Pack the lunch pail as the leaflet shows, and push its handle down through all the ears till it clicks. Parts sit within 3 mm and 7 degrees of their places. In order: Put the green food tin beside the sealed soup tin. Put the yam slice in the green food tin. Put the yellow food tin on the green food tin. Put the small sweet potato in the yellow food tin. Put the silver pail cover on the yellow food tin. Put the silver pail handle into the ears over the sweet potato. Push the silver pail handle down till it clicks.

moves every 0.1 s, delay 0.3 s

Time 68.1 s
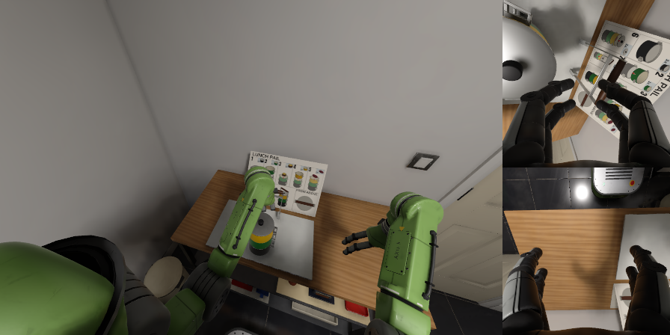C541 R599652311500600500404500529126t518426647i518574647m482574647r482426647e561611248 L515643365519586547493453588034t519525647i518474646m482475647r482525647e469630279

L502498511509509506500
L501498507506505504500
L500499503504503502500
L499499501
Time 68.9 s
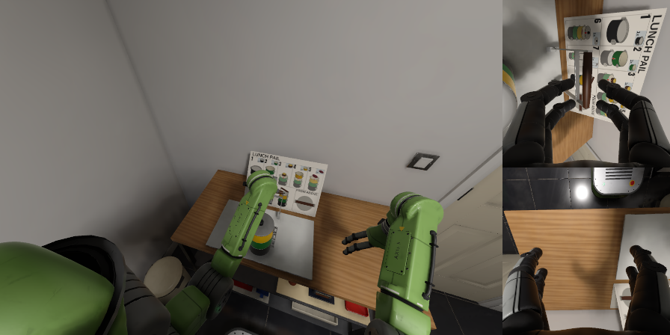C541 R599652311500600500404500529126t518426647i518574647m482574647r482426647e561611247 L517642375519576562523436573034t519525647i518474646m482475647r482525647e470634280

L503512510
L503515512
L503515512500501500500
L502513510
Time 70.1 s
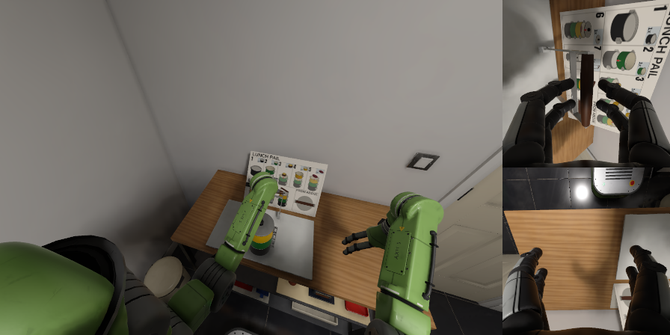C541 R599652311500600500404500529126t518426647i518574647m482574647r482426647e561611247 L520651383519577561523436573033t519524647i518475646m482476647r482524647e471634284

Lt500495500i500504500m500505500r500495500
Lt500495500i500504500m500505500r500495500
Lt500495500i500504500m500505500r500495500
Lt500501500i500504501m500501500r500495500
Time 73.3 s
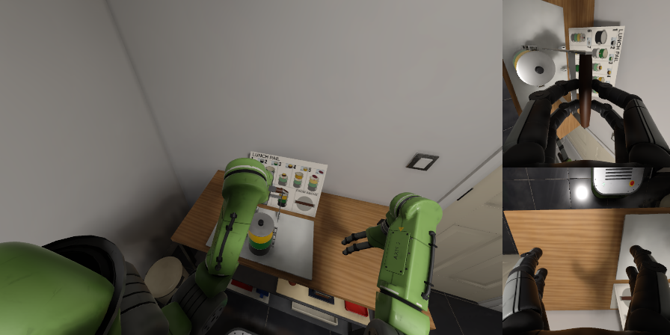C541 R599653311500600500404500529126t518426647i518574647m482574647r482426647e561612248 L507603342520575563522433571012t519513646i518484646m482485646r482513646e467621270

hold
L500500499
hold
hold
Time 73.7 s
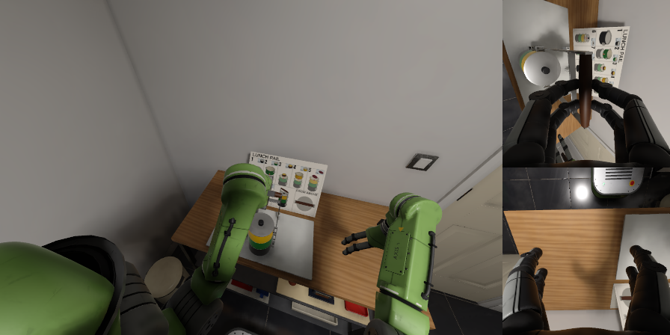C541 R599653311500600500404500529126t518426647i518574647m482574647r482426647e561612248 L507606342520575563523434572012t519513646i518484646m482485646r482513646e466622268

hold
hold
L499500500499500501500
L499501500497500501500
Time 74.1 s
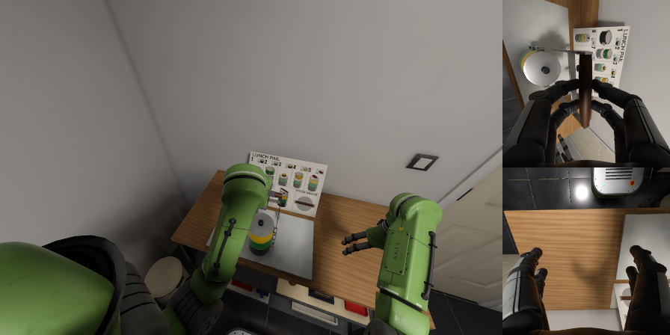C541 R599653311500600500404500529126t518426647i518574647m482574647r482426647e561612248 L507606342520575563523434572012t519513646i518484646m482485646r482513646e466622268

L499502500497501501500
L499503499498501500500
L499506499
L499507499i500543471m500546467
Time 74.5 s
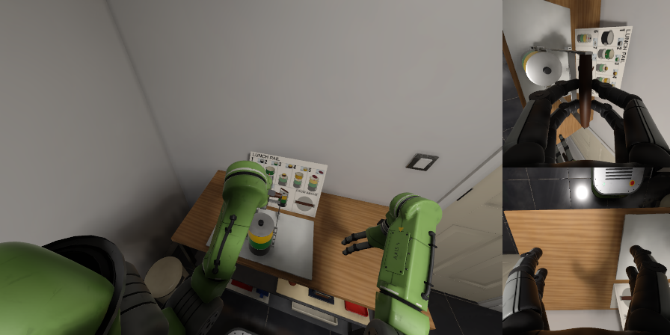C541 R599653311500600500404500529126t518426647i518574647m482574647r482426647e561612248 L507607342519578560524437574012t519513646i518484646m482485646r482513646e466620269

L499505499
hold
hold
hold
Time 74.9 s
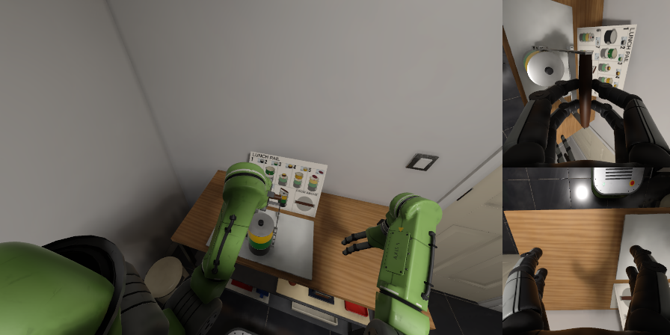C541 R599653311500600500404500529126t518426647i518574647m482574647r482426647e561612248 L507610342520578559524437574012t519513646i518484646m482485646r482513646e465622268

L499509499500500501500
L499519499
L499524499
L499525499
L499526499
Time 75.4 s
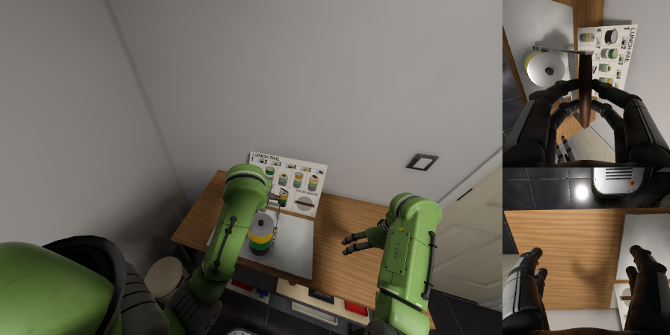C541 R599653311500600500404500529126t518426647i518574647m482574647r482426647e561612248 L507612342519578559524438574012t519513646i518484646m482485646r482513646e465623268

L499526499
L499526498
L499526498
L500526499
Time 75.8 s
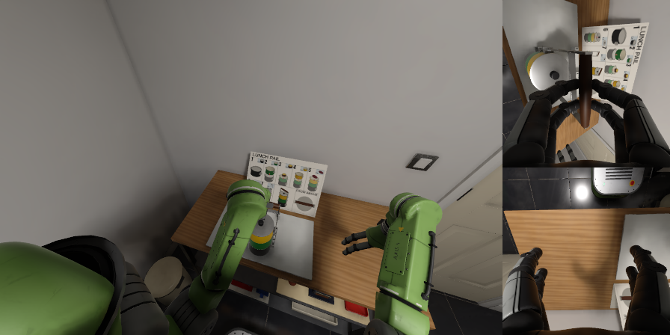C541 R599653311500600500404500529126t518426647i518574647m482574647r482426647e561612248 L507624342519578559525438574012t519513646i518484646m482485646r482513646e461632263

L500525499
L499523499
L499519498
L499511498
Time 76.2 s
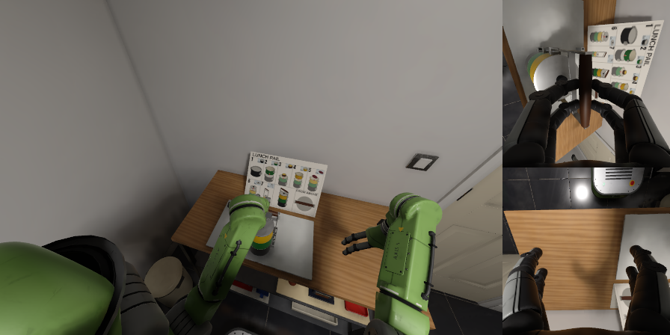C541 R599653311500600500404500529126t518426647i518574647m482574647r482426647e561612248 L507636342519578559525438574012t519513646i518484646m482485646r482513646e457637259

hold
hold
Lt500476487i500534481m500537478r500465480
Lt500491496i500513495m500514494r500487495
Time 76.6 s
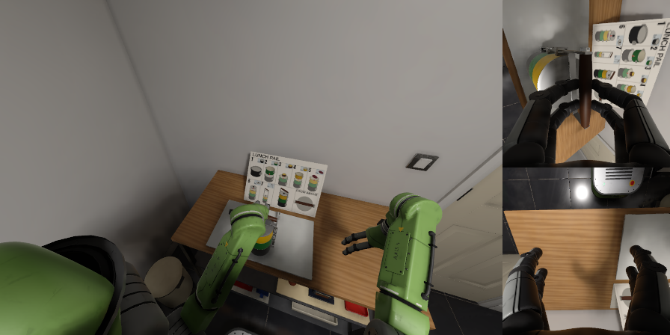C541 R599653311500600500404500529126t518426647i518574647m482574647r482426647e561612248 L507643342519578559525438574012t519513646i518484646m482485646r482513646e455639256

Lt500501500i500500501m500500501r500500501
Lt500501500i500499500m500499500r500501500
Lt500501500i500498500m500498500r500501500
Lt500501499i500498499m500498499r500501499
L499500500t500505499i500494499m500494499r500505499
Lt500508500i500494500m500494500r500508499
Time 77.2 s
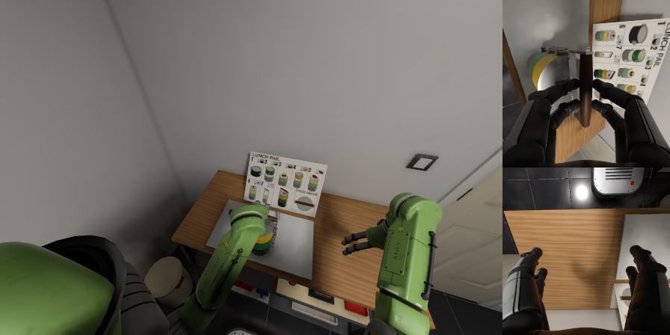C541 R599653311500600500404500529126t518426647i518574647m482574647r482426647e561612248 L507643342519578559525438574017t519516646i518482647m482483647r482517647e455639256

Lr500507500
Lt500503501r500504501
hold
Lm500499500
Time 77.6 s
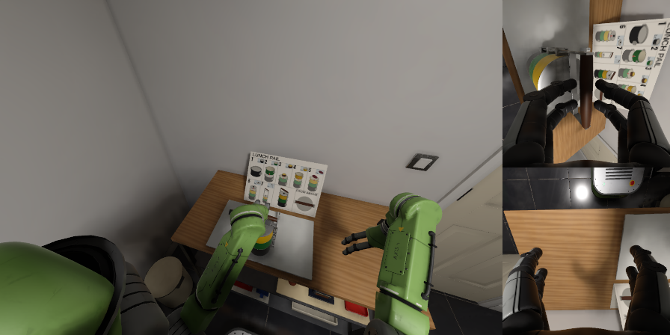C541 R599653311500600500404500529126t518426647i518574647m482574647r482426647e561612248 L507643342519578559525438574029t519522646i518477646m482478646r482522646e455639256

Lr500499500
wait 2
L499499498
L499498498t500497500i500502500m500503500r500497500
Lt500495500i500504500m500505500r500494500
Lt500495500m500505500
Lt500495500i500504500m500505500r500494500
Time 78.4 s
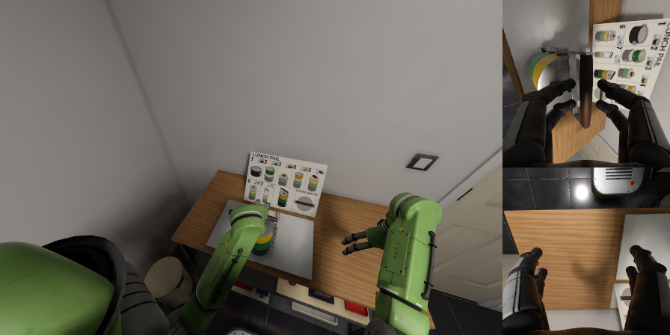C541 R599653311500600500404500529126t518426647i518574647m482574647r482426647e561612248 L507643342519578559525438574031t519524647i518476646m482476647r482524647e455639256

Lt500495500i500504500m500505500r500494500
Lt500495500i500504500m500505500r500494500
Lt500495500i500504501m500505500r500499500
Lt500499499i500501500m500502499r500497499
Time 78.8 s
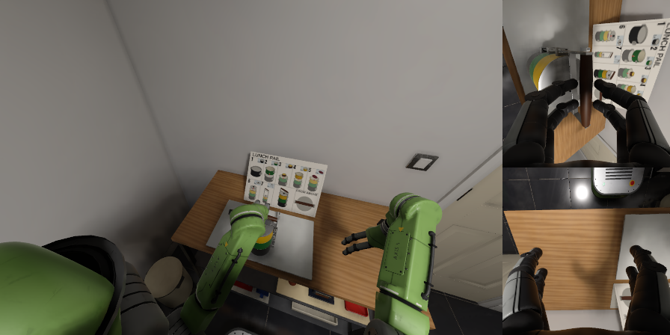C541 R599653311500600500404500529126t518426647i518574647m482574647r482426647e561612248 L507642342519578559525438574022t519518647i518480646m482481647r482518647e455639256

Lt500487494i500518492m500520491r500479491
Lt500474486i500535480m500536479r500463478
Lt500467479i500544469m500545468r500454466
Li500543471m500544469r500455468
Lt499469481
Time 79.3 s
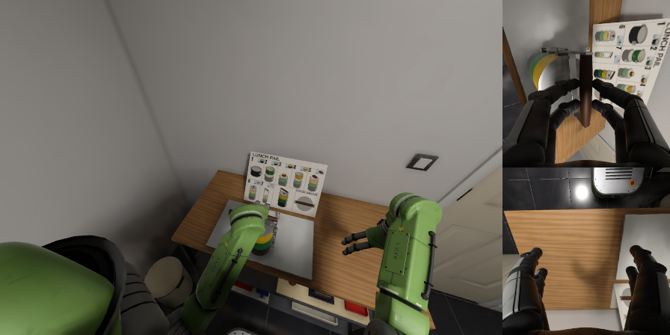C541 R599653311500600500404500529126t518426647i518574647m482574647r482426647e561612248 L507642342519578559525438574016t519515647i518483646m482484647r482516647e455639256

hold
Lm500544470
hold
L499500499
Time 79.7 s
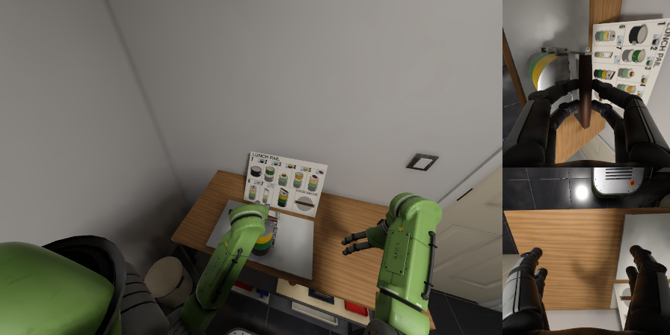C541 R599653311500600500404500529126t518426647i518574647m482574647r482426647e561612248 L507642342519578559525438574012t518513645i518484645m482485646r482514646e455639256

L499503499
L499507498
L499509498
L499512498
L499515498i500541473m500542471r500456469
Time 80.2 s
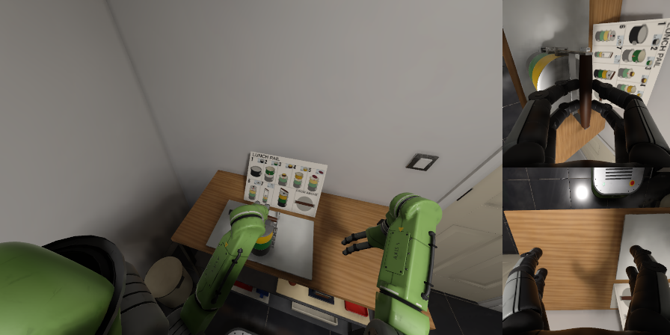C541 R599653311500600500404500529126t518426647i518574647m482574647r482426647e561612248 L507643342519578560524437574012t518513646i518485645m482485645r482514646e455639256

L499517499
L499516499498501501500
hold
hold
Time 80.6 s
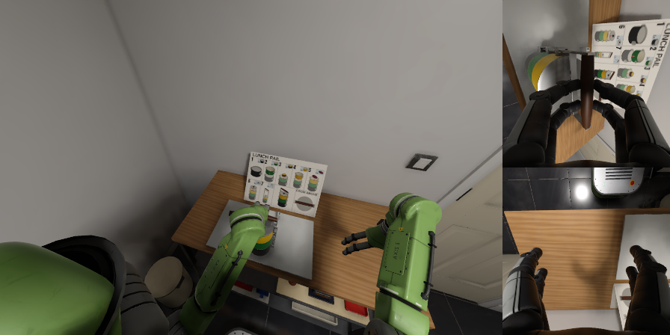C541 R599653312500600500404500529126t518426647i518574647m482574647r482426647e562612249 L507644343520577561524436573012t518515646i518487644m482487645r482516646e455639256

L499511499
L499506499
L499502499
L499497499
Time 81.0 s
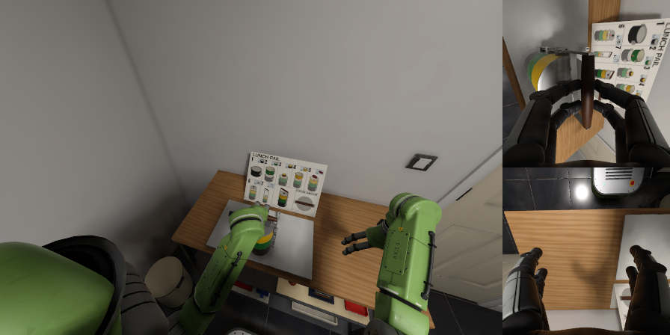C541 R599653312500600500404500529126t518426647i518574647m482574647r482426647e562612249 L507644343520577561524436573012t518515646i518487644m482488644r482516646e455640256

L499493498
L499490498
L499490498t500468481i500542471m500542470
hold
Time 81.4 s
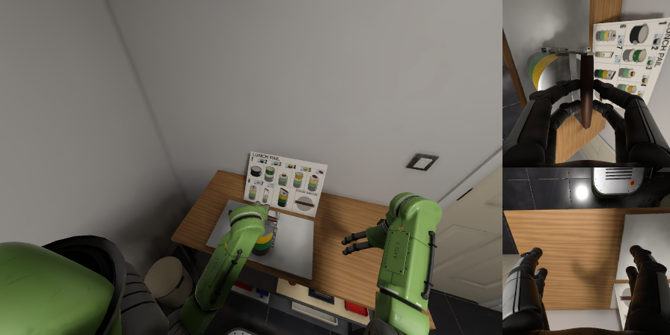C541 R599653311500600500404500529126t518426647i518574647m482574647r482426647e561612247 L507643342519578559525438574012t518514646i518486645m482486645r482515646e455639256

hold
hold
L500495498
hold
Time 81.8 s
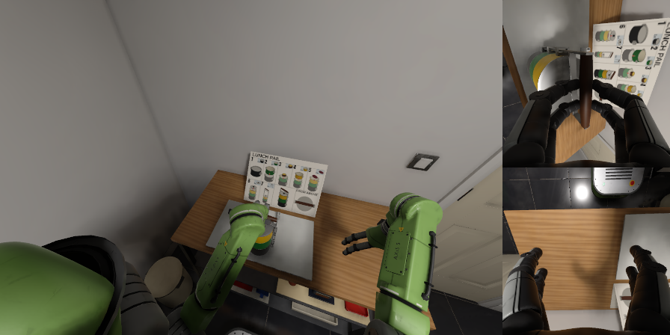C541 R599652311500600500404500529126t518426647i518574647m482574647r482426647e561612247 L507642341519579559525438575012t518513646i518485645m482485645r482514646e455638256

L499492497
hold
Lt500469482r500457471
hold
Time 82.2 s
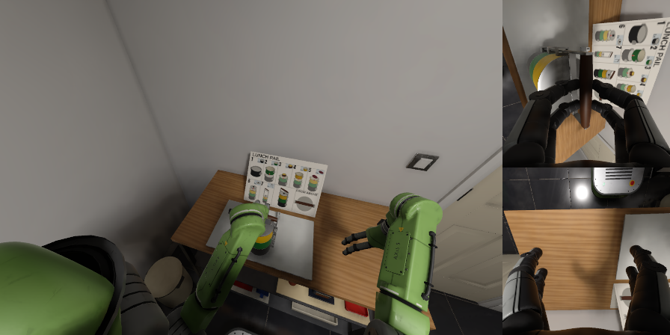C541 R599653311500600500404500529126t518426647i518574647m482574647r482426647e561612247 L507641341519579559525438574012t518513646i518485645m482485645r482514646e456638256

hold
hold
hold
L499499496
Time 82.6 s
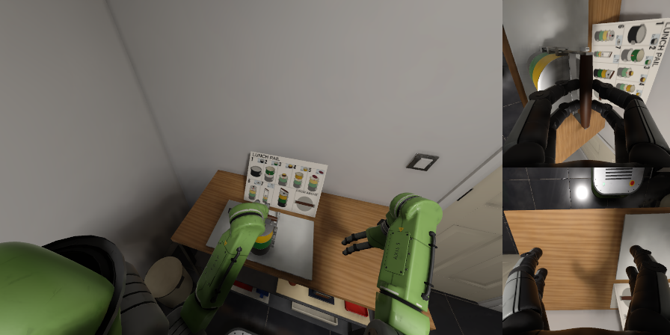C541 R599653311500600500404500529126t518426647i518574647m482574647r482426647e561612247 L507641341519579559525438574012t519513646i518485645m482485645r482514646e456638256

L499502495
L499503495
L499502496
hold
Li500543469m500544468
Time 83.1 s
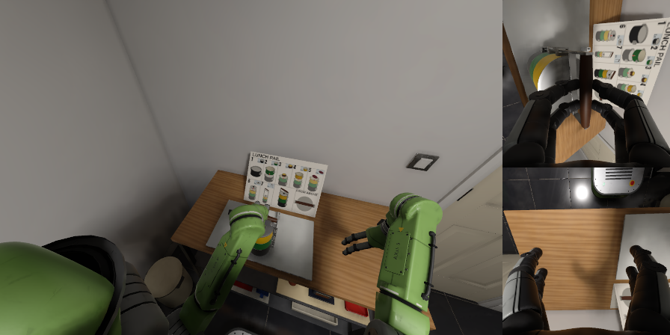C541 R599653311500600500404500529126t518426647i518574647m482574647r482426647e561612247 L507643341519579559525438574012t519513646i518485645m482485645r482514646e455638255

hold
hold
L500502499t500484493i500525488m500526488r500475489
Lt500499500i500501500m500501500r500499500
Lt500501500i500499500m500499500r500501500
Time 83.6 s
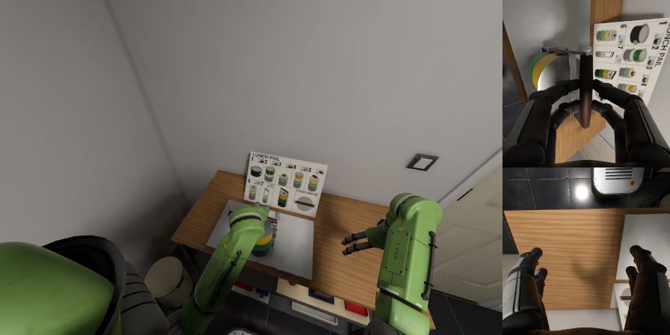C541 R599653311500600500404500529126t518426647i518574647m482574647r482426647e561612247 L507643341519578559525438574012t519514646i518485645m482485645r482514646e455639255

Lt500501499i500499500m500499500
L501502499t500501499i500499500m500499500r500500499
Lt500501500i500498500m500498500r500501500
Lt500509500i500491500m500491500r500509500
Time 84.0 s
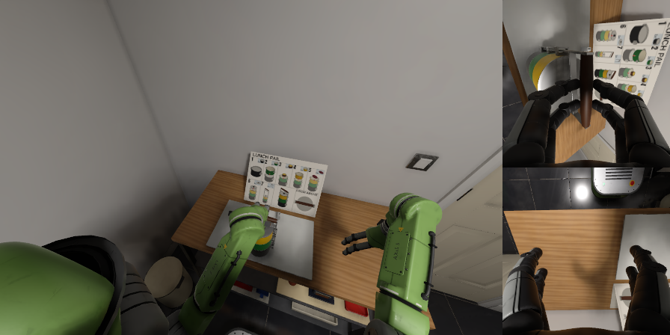C541 R599653311500600500404500529126t518426647i518574647m482574647r482426647e562612248 L507643341520578559525437574017t519516647i518483646m482484646r482517647e455639256

L499500498i500491500m500491500r500511499
Lt500507500i500494500r500508499
Lr500503500
L498495496i500499501
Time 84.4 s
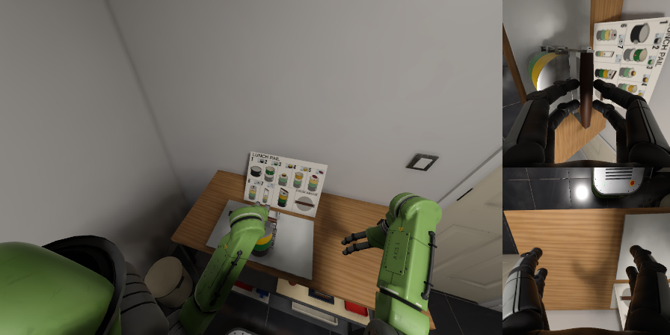C541 R599653311500600500404500529126t518426647i518574647m482574647r482426647e561612248 L507644341519578559525438574022t519519646i518481646m482481646r482519647e454639255

L496487490e500498499
L494477484e500496500
L493468479
L493461479
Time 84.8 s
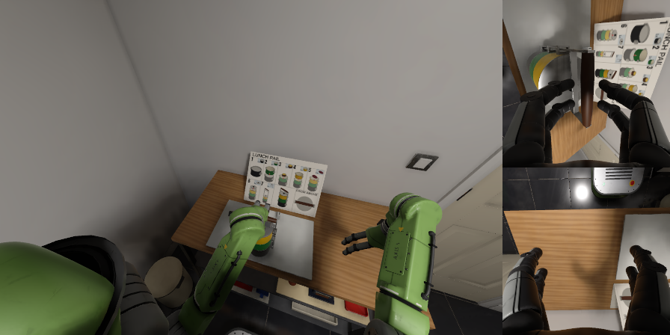C541 R599653311500600500404500529126t518426647i518574647m482574647r482426647e561612248 L506642340519578559525438574035t519526646i518474646m482474646r482526646e454638255

L494458482
L495462487
L497473491
L498484494
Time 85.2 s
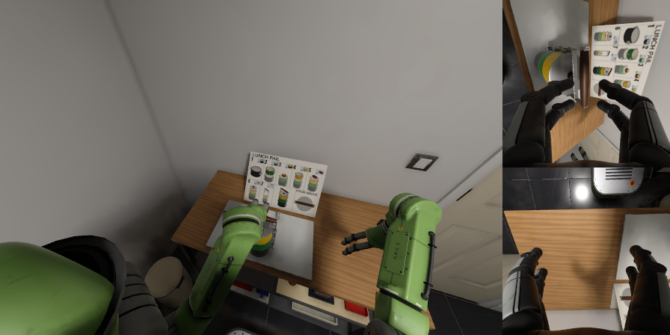C541 R599653311500600500404500529126t518426647i518574647m482574647r482426647e561612248 L504630333520578559525437574036t519526646i518474647m482474646r482526646e454635255

L498492497
hold
hold
L499499498
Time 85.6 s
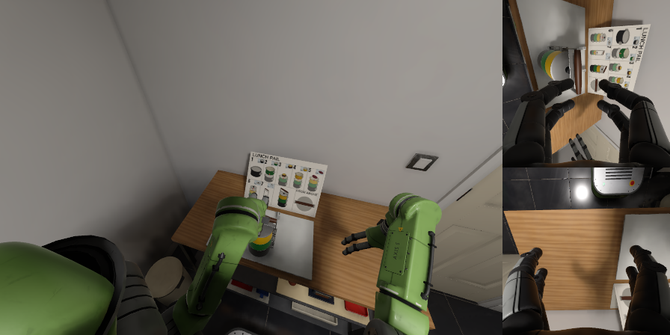C541 R599653311500600500404500529126t518426647i518574647m482574647r482426647e561612248 L503618329519578559525438574036t519526646i518474647m482474646r482526646e456628257

hold
hold
hold
hold
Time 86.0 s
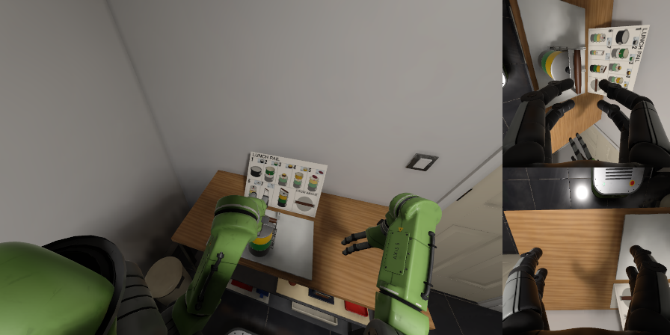C541 R599653311500600500404500529126t518426647i518574647m482574647r482426647e561612248 L503617328519578559525438574036t519526646i518474647m482474646r482526646e456628257

hold
hold
hold
hold
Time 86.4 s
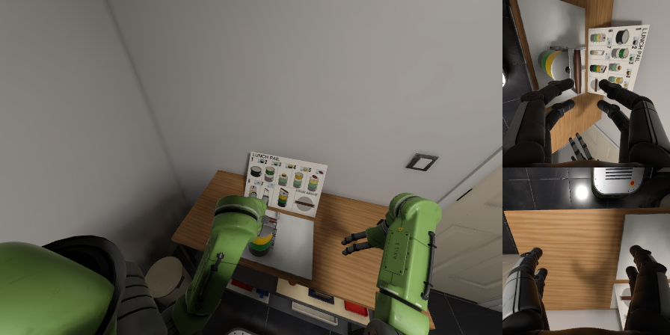C541 R599653311500600500404500529126t518426647i518574647m482574647r482426647e561612248 L503617328519578559525438574036t519526646i518474647m482474646r482526646e456628257

hold
hold
hold
hold
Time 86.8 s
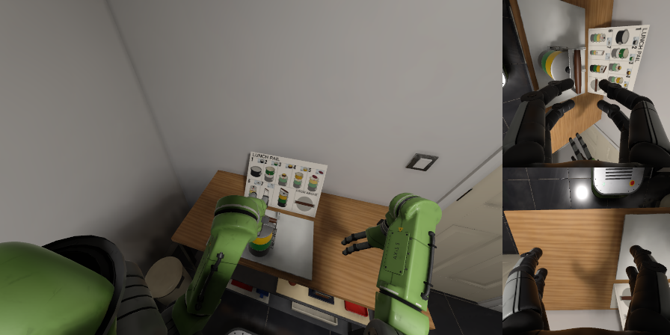C541 R599653311500600500404500529126t518426647i518574647m482574647r482426647e561612248 L503617328519578559525438574036t519526646i518474647m482474646r482526646e456628257

done
